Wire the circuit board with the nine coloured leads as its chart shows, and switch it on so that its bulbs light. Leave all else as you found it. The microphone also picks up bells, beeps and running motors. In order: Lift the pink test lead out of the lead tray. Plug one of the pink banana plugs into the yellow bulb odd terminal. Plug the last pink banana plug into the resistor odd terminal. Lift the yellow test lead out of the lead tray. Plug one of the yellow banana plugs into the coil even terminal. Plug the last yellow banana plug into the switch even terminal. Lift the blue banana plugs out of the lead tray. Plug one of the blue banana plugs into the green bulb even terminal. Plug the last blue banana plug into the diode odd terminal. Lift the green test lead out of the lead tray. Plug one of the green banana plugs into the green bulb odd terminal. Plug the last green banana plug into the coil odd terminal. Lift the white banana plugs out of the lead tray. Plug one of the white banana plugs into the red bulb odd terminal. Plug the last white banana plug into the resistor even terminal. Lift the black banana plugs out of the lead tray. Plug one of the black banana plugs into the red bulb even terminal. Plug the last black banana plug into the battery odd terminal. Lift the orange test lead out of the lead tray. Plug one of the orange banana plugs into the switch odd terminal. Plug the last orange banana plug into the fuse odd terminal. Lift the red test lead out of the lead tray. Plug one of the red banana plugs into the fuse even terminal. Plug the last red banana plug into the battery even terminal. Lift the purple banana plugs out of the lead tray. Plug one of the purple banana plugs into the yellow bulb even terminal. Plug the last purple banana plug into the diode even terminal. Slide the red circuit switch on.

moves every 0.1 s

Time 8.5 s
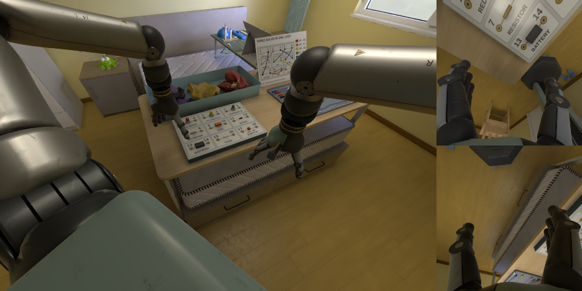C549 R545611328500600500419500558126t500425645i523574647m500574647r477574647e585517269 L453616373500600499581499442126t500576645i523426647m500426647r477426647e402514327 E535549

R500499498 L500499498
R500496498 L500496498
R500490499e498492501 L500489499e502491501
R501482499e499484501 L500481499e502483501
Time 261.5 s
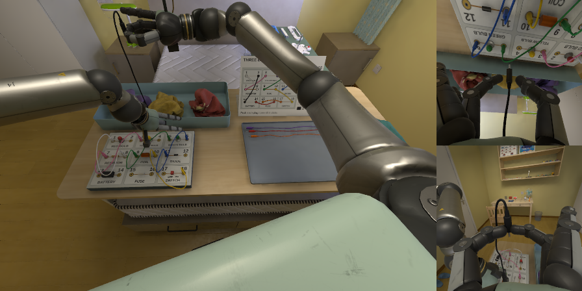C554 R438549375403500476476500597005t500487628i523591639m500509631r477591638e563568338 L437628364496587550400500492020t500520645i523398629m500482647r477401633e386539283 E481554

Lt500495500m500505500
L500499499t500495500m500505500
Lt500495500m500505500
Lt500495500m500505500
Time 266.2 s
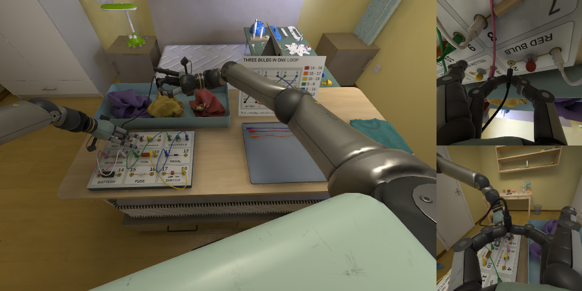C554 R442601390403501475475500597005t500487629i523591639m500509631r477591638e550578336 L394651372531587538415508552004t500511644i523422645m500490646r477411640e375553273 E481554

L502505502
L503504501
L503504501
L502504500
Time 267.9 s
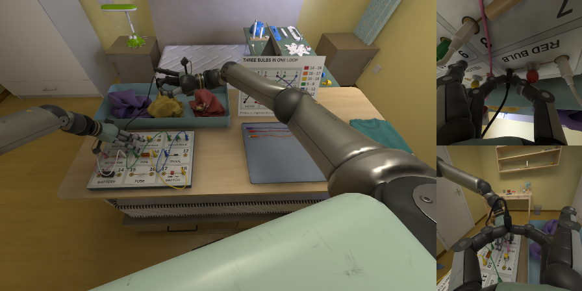C554 R441601390403500475475500597005t500487629i523591639m500509631r477591638e549578336 L394657374532587539415508552004t500511643i523422645m500489646r477411640e377558276 E481554

Rm500494496 L500506497t500486493i500494497m500525486r500496497
L500502497t500500499i500486492m500506496r500492494
L500498497t500509501i500481489m500493500r500487490
L499491496t500510502i500485490m500491501r500487490
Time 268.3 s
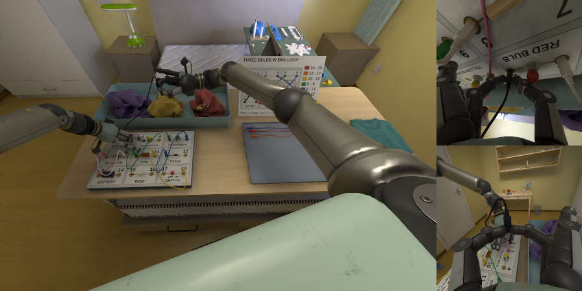C554 R442602390403500475475501597005t500487629i523591639m500509630r477591638e550578336 L394657373531587538415508552011t500515644i523407637m500486645r477404635e378558276 E481554

R501498497 L498482494t500510501i500489492m500490501
R500498491 L495472489i500492494m500495501
R497498483 L492465482t500502500e487476484
R493499470 L487462476m500501500
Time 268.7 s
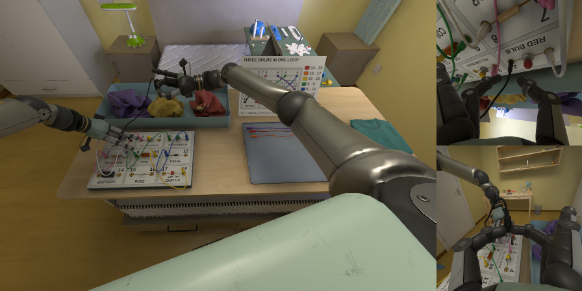C554 R440601385403501475475500597005t500487629i523591639m500509630r477591638e553580335 L391644367531587538415507552025t500522645i523397629m500480647r477398629e372550270 E481554

R489499459e523522490 L484461471m500501500
R488499454e522522489 L482462465499501500500
R488499453500500501500e516522488 L483462462499503500500
R487500451 L495464465500508501500
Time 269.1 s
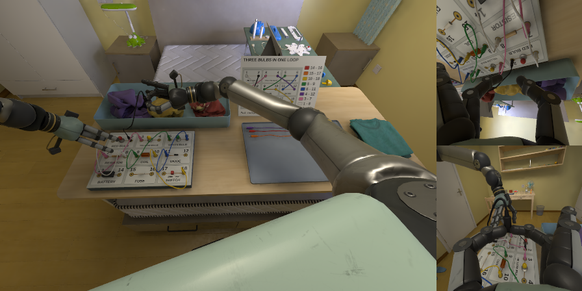C554 R434601366403500476476500597005t500487629i523591639m500509630r477591638e563590331 L383628353532587537416507554023t500522645i523397629m500480647r477397629e363540255 E481554

R486500450 L509465470500514501500
R486500451 L525463473500521502500
R488500454 L536463475500527502500
R489499454 L540464476501528502500
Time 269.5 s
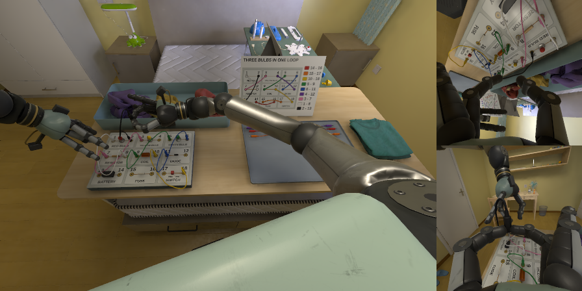C554 R428601345403500476476501597005t500487629i523591639m500509630r477591638e566599325 L394613341540588527438504578023t500522645i523397629m500481647r477397629e362531247 E481554

R489499457e500511492 L539465477502528501500
R491499467 L538465477502527500500
R495499479 L537467478502526499500e508479503
R498500490 L528476483502520499500e507484503
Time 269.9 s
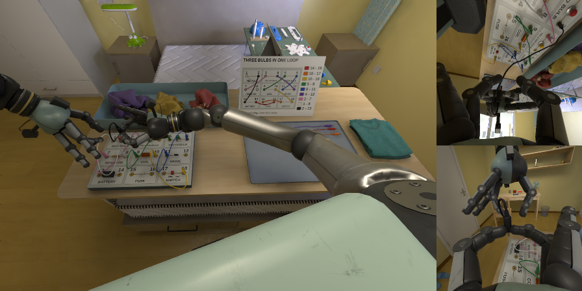C554 R424601334403500476476501597005t500487629i523591639m500509630r477591638e566603322 L408600332547587515468501595023t500522645i523397629m500481647r477397629e364523245 E481554

L518485490501512499500e505491504
L509492495500506499500e503496504
R501499499 Le502498504
R501499499501500500500
